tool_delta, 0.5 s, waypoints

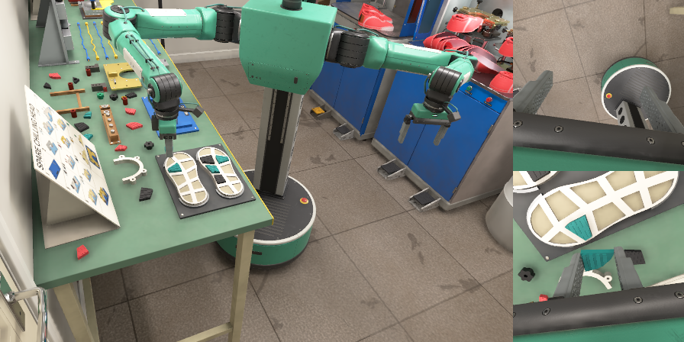R -204 706 938, 0 100 1, 18 1 -98, 39. L 593 647 1007, 0 100 0, -100 0 -3, 110. Base. Camera 1700, 6 63 77, 100 -9 0

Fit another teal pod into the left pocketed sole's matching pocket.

R552609567500500468487 L500500500500500500500 B500500500
